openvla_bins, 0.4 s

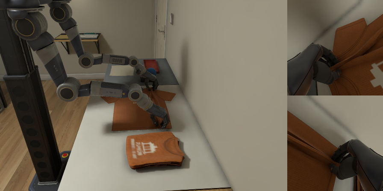R 80 152 1088, 4 88 48, 100 -6 3, 12, tips 16 37 122, 21 63 125, 4 65 125, -13 62 122, -28 64 109. L 53 -44 1456, 3 88 47, -100 6 -4, 14, tips 16 -36 122, 21 -63 124, 4 -67 125, -12 -62 122, -28 -64 109. Base. Camera 661, 0 -88 -47

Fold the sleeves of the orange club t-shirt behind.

128 127 127 128 128 128 0 129 139 124 128 121 125 128 124 127 128 127 128 128 127 128 128 128 128 128 128 128 0 130 114 123 127 136 126 128 133 127 128 129 128 128 129 128 128 128 128
